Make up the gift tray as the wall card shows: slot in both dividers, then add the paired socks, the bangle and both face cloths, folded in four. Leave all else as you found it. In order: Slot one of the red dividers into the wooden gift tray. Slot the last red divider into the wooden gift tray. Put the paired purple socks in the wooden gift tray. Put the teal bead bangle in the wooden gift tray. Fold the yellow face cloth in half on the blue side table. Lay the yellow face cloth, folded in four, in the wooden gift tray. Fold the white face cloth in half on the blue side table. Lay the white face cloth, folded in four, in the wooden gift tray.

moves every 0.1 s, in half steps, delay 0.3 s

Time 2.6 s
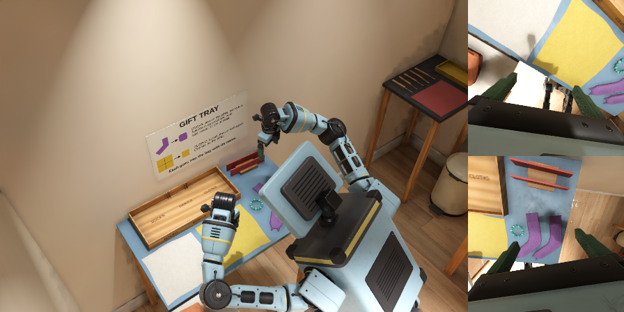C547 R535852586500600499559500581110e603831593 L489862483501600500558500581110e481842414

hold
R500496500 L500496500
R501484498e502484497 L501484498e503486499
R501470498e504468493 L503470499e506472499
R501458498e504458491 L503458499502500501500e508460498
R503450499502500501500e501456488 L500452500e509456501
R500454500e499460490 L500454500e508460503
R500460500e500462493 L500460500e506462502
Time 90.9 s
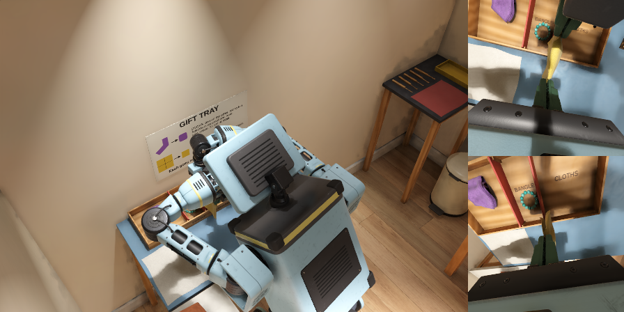C547 R463861546500599483582510556002e537818571 L476861525477596516582510557003e430815465

R444502540502502511500 L447500539499500512500
R470502523503502507500 L473500523
R490502508502500504500 L492500509
R499500502
L500502500502500501500
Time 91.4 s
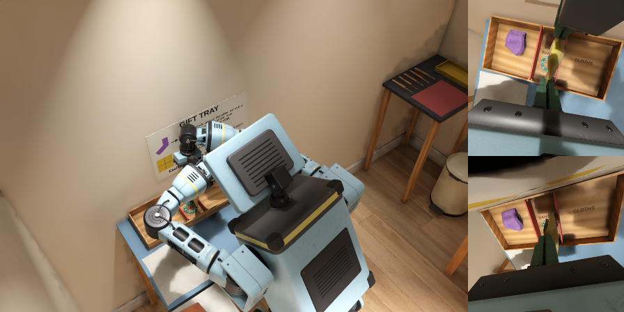C547 R444861560487598485582519554002e527818560 L457861540465592516579520558003e432813467

hold
L500500500
hold
hold
hold
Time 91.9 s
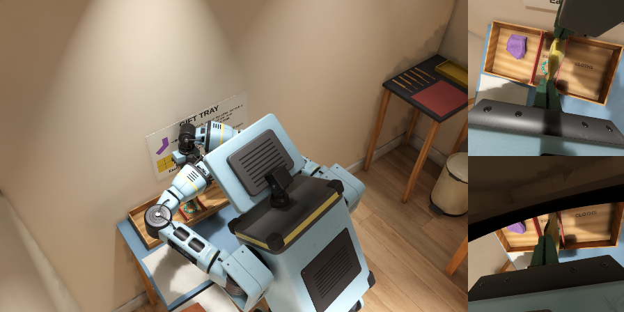C547 R443861561485598486581520555002e526818560 L456861541464592516579520558003e432814467

hold
hold
hold
hold
hold
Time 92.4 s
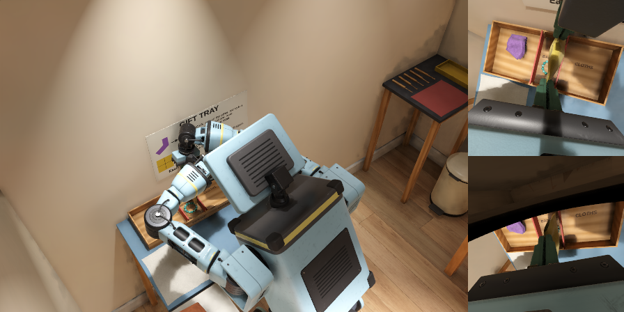C547 R443861561485598486581520555002e526818560 L456861541464592516579520558003e432814467

R504522505 L506522506
R509544511 L511546512
R520560521 L521562519
R528564526 L528564523501500498500e515532527
R541562532502500497500 L542560531503502495500e523532534
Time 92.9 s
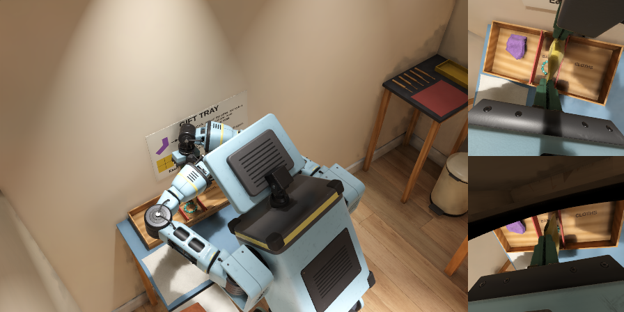C547 R443862561485598486581520555002e527819560 L456863541464592517579520558003e432814468

R550558536504500493500 L550556536504502493500e528530538
R554554538504500493500 L554554538504502493500
R554550538504500493500 L554552538506502492500
R555550537506500492500 L555550537507502490500
R551548535507500490500 L551548535508502491500
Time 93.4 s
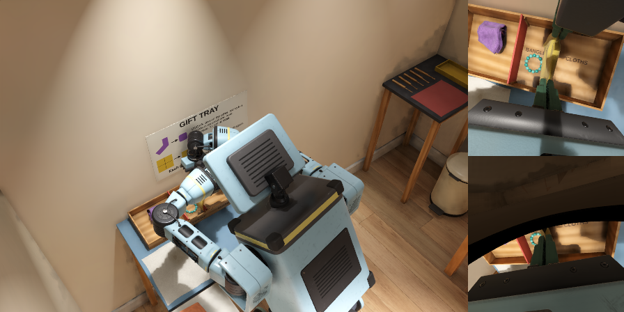C547 R452879569488598487582517555002e535828570 L465879548467593518580517558003e437823476

R545550530507500490500 L545550530507502493500
R540550527507500490500 L538550526506502492500
R533548522506500492500 L533548522506502492500e518528512
R528546519506500492514 L528546519506502492513e517524511
R522532517504500493500e505504503 L523530516504502493500
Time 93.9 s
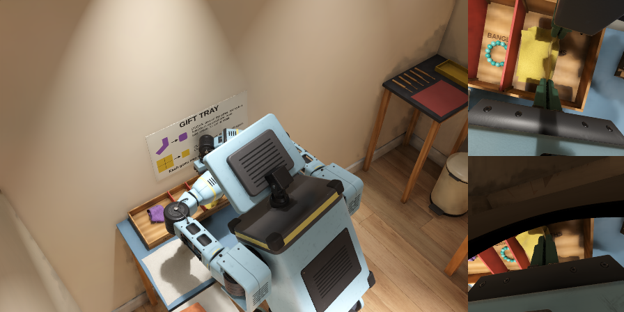C547 R466892578495600493583508555002e545833578 L479893558474594524582508557003e445833484

R519514515502500497511 L520514513503500495517
R517496511501500498500 L518498512
R517492511 L517492511
R510492507 L510492507
hold
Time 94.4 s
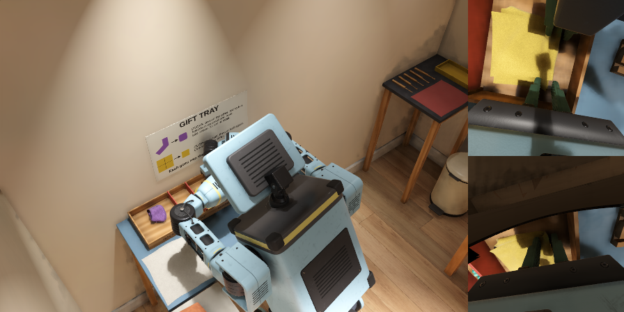C547 R473902583502600497583501556023e548836579 L487902562480594528583501556024e450839487

hold
hold
R500470500 L500470500
R500438500500500500504 L497438498500502500504
R499416497500502500500 L490422486498504499500
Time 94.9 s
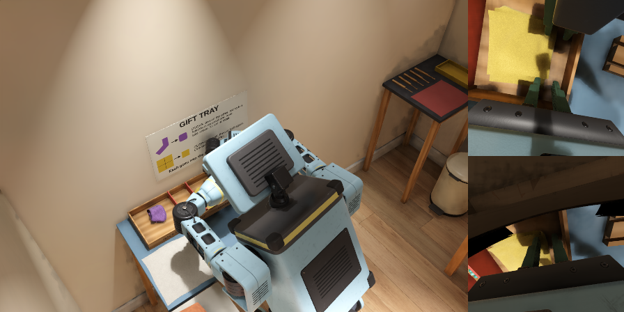C547 R475901585502600497583500556023e550835581 L489901564481594528583500556024e452839488

R500420493501506498503 L480426472496506499506e470456480
R497444493501514498500 L461446447491512499500e452464460
R497474493499518497505 L444470422488518497505e433478435
R499492494498520499500 L435484410486520496500e429488423
R499494494498522499505 L434490408483520496505e435492420
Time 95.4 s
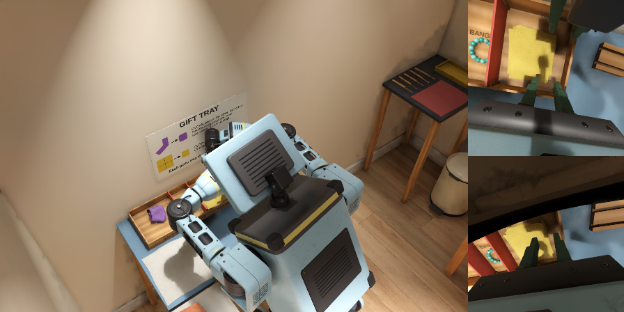C547 R475884584502600497585499553030e551828582 L486885560482595527585501553030e447831486

R501496496498522499500 L436492409483520496500e442494418
R499496490499524497500 L435496410485522497500e449494415
R497496457501536498500 L436500416486536500500
R496496423502550501500 L439504423487552501500
R496502401502554501500 L446508433490554501500
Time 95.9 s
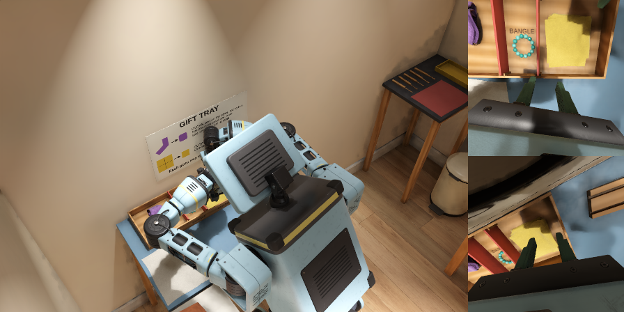C547 R475881582503600496594499535040e550826581 L469881536490598517593504536040e430827466

R497506394500550500500 L451510440493550500500
R497512390501552498500 L448512438492552502500
R499514391501558498500 L442512432492556502500e482498416
R499514391500562500500 L440514428492560502500e488498417
R498512392500562500500 L440514428492560502500e493500421
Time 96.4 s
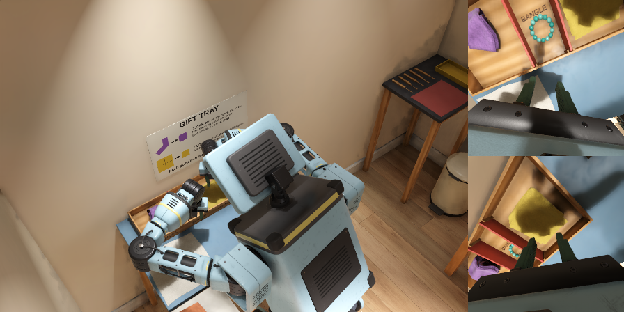C547 R474882560502600496600498492040e548825580 L453882518495599512599506492040e420828444

R497512390501560498500 L440514428492560502500
R497514390501560498500 L438514427492560502500
R498514392502560501500e451498455 L440512428492560502500
R499514393502560501500 L440512428492560502500
R498510402502556501500 L444512436492556502500
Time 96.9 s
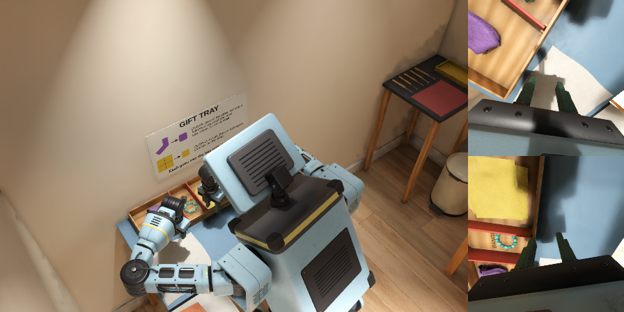C547 R473885530501600498580498440040e539826573 L437886499499600507580505441040e417828422

R498510417500548500500 L454510447493546500500
R499506451500528500500 L472506469496528502500
R501502484 L491502489499510502500
hold
R499500502498500499500
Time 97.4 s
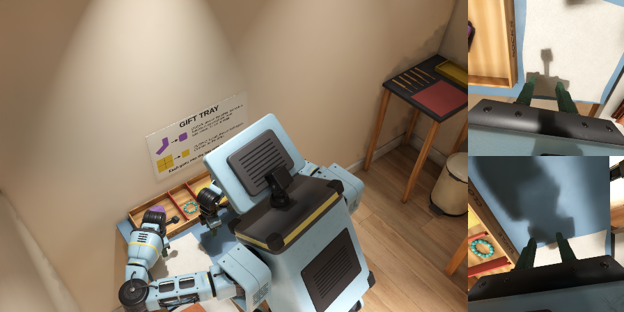C547 R472888505500600500543500410040e526827561 L422889482500600500543500410040e419829405

hold
hold
hold
hold
B500500505
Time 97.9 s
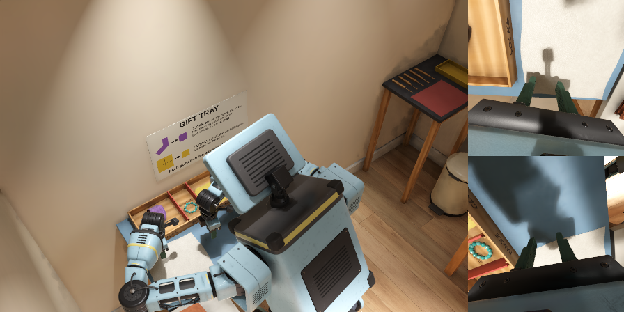C547 R472888504500600499541499409040e525827559 L422889481500600500542500409040e419829404

B501502519
B501503536
B502504546
R501500498 B502504544
B501503531
B500501513
hold
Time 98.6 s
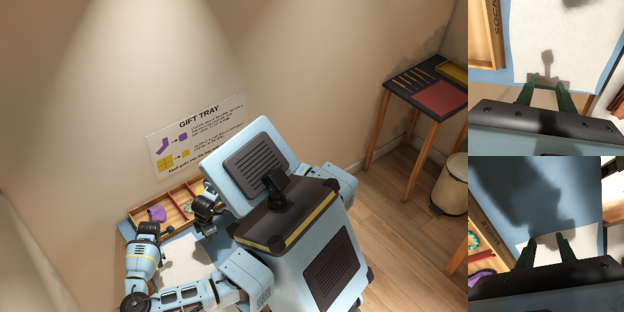C547 R466888496500600499549499413040e515827555 L419889468500600500550500413040e423829391

hold
hold
hold
R501518498 L502518497
R501538498 L503538495
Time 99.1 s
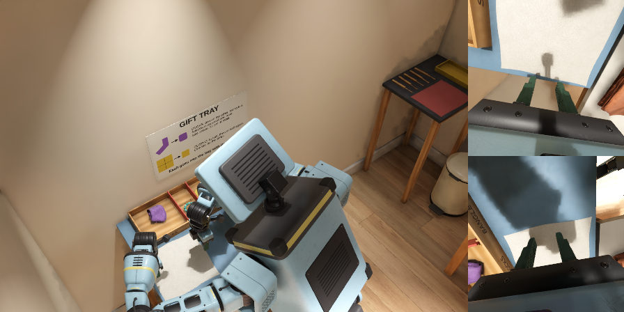C547 R464888490500600499554499416040e508827553 L418889461500600500554500416040e426829383

R498554499 L503554495
R498558499502500501500 L501558496500502500500
R499552497 L502554497
R500542500 L501540498
R499522502 L500522500
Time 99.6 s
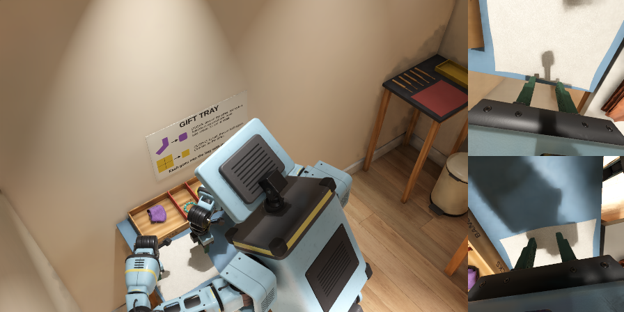C547 R464895490500600499554499416040e508831552 L418896460500600500554500416040e426832383

R502508501
hold
hold
hold
R500502500 L500504500
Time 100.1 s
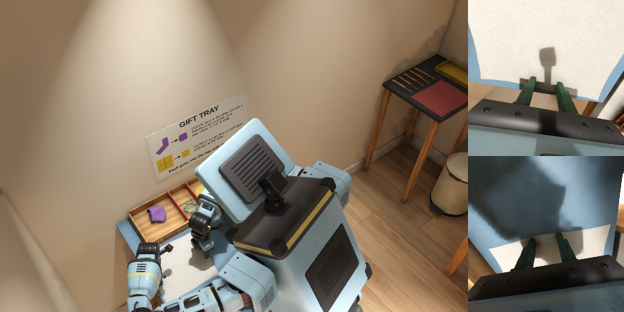C547 R464904490500600500554500416040e508836551 L418905459500600500554500416040e426835383

R500506500 L500508500
R498508499 L500510500
R498510499500500500496 L498510499501500498495
hold
R500508500500500500492 L500510500500500500492
hold
R497508501500500500490 L498508499500500500490
R499508502500500500490 L500508500501500498490
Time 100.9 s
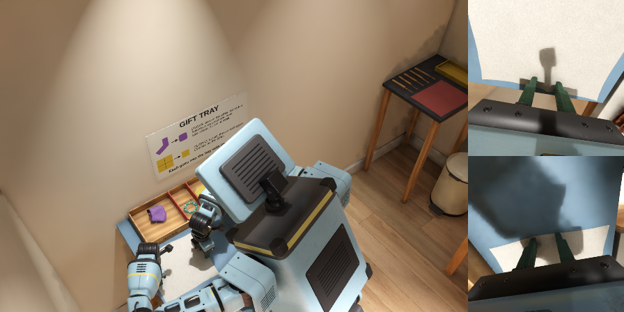C547 R464904490500600500554500416036e508836551 L418905459500600500554500416036e427835383

R499508502500500500491 L500508500501500498491
L500508500500500500500
R499508502501500498492 L498508499500500500495
R500508500501500498495 L498508499500500500495
R502508501
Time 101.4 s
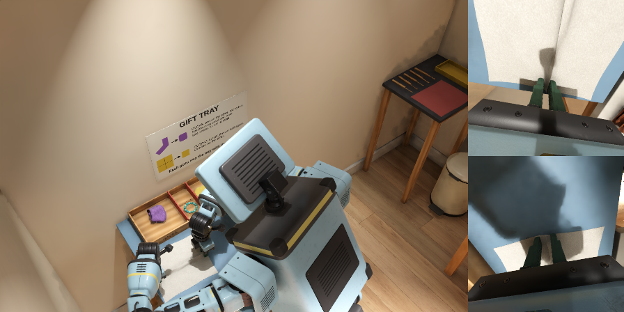C547 R464904490499600500554500416017e508836551 L418905459500600500554500416009e426835383

L501510498
hold
hold
R503484499497500498500 L502486497497500498500
R502456497495500497500 L503458495495500497500
R503424495493500496500 L504424498493500496500
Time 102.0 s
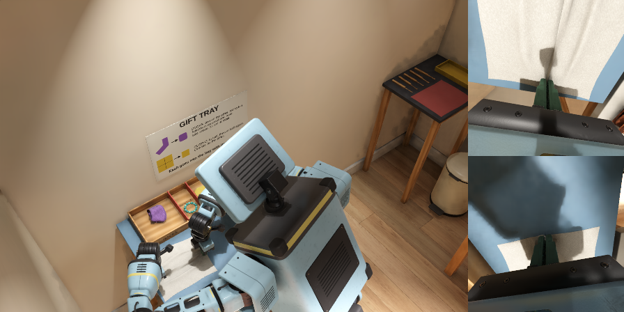C547 R463904490500600500554500416003e508836551 L418905459500600500554500416002e427835383

R506406492493500493500 L506404494492500494500
R506396492491500492500 L508398491490500493500
R510398492490500493500 L513400492488500492500e495462511
R531412501490498493500 L533412498488498492500e493462517
R555430511489496491500 L557428505488496492500
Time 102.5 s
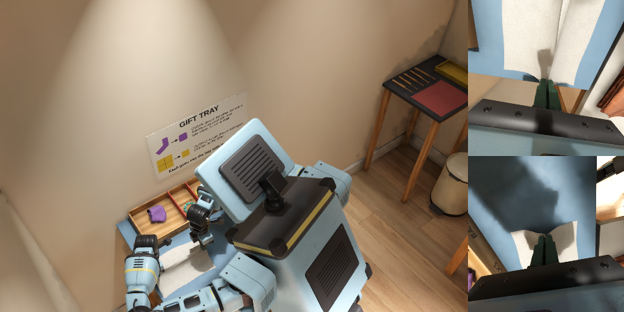C547 R464890489503600495554494416002e508830553 L419890458503600496554495416002e426831383

R578458521489494491500 L583458510488494492500
R589484526491492492500 L597484517491492492500
R595500530493492493500 L603500519491490492500
R594504532492492494500 L604504521493490493500
R595506530491492492500 L604506521493492493500e490492558
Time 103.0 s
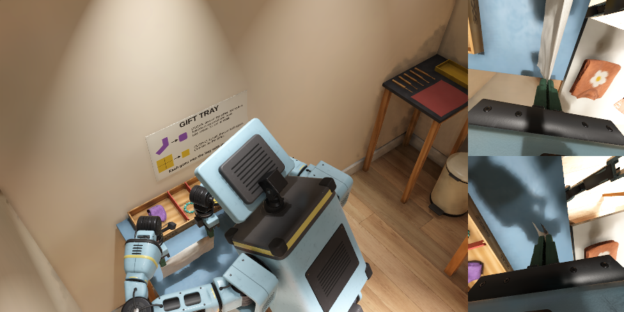C547 R475869490510599486555483419002e513822560 L431869458510599486555483418002e424823389

R597506531491492492500 L604506521493492493500
R597506531493492493500 L604504521493492493500
R594506532493492493500 L602506520493492493500
R581504526493492493500e559506542 L589504519493492493500
R563502521494494494500e546502528 L570504514494494494500
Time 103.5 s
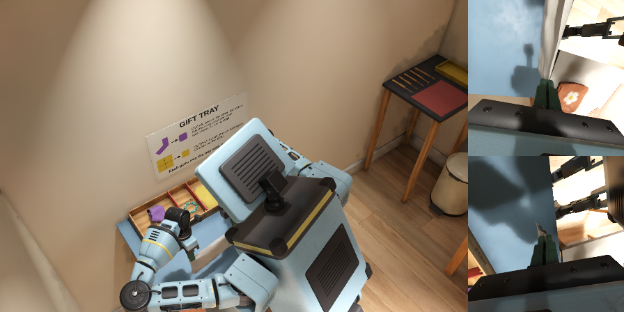C547 R501869498517596479560474425002e528826576 L459870463516597480560474425002e422822402

R537502510e524506514 L539502507
hold
hold
hold
hold
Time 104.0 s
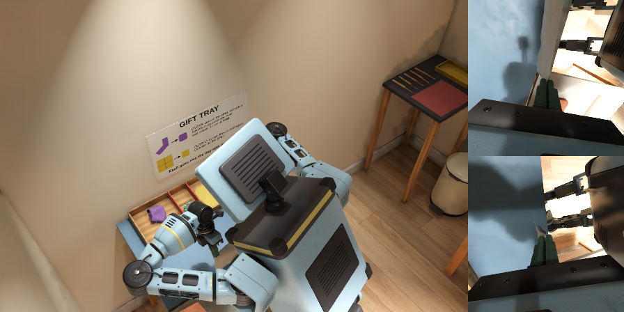C547 R520870504522594476563467429002e541829585 L479871467522595476563467430002e421822418

L502500501
hold
hold
hold
B500500497
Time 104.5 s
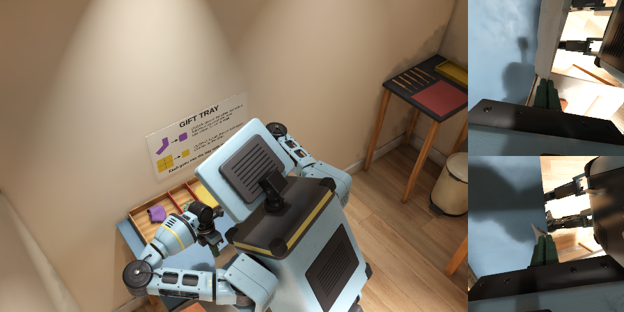C547 R520870504522594476563467429002e541829585 L479871467522595476563467430002e421822418

B499499484
B498498467
B498497455
B498497455
B499498467
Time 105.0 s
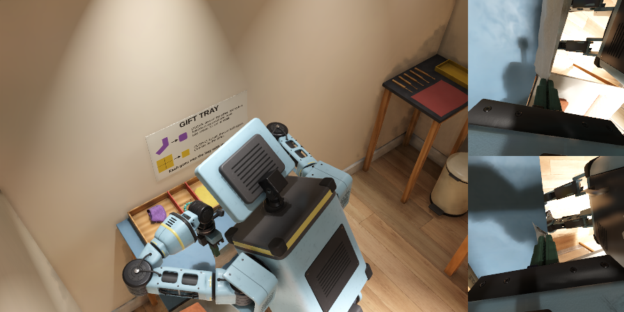C547 R520870504522594475561467428002e543829585 L480871469522595476562467428002e421822421

hold
hold
hold
hold
hold
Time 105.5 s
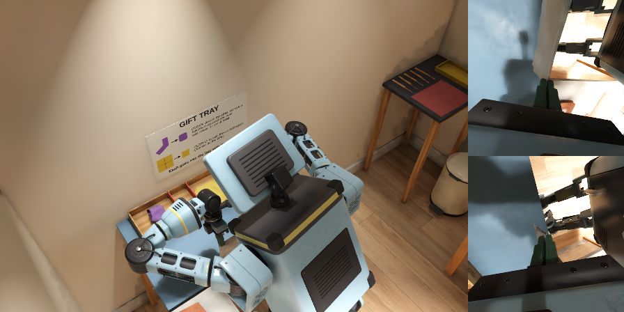C547 R529870509518594473552467421002e562829587 L484871479518594473552467421002e419822439

hold
hold
hold
hold
hold
